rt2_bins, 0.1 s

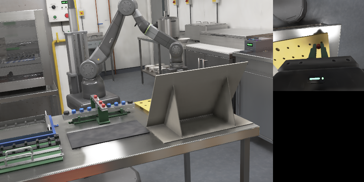R 449 362 55, 0 0 -100, 18 98 0, 14. Base. Camera 1858 -686 524, -85 47 -26, 50 86 -8

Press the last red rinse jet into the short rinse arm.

0 124 111 133 128 128 128 254 128 128 128
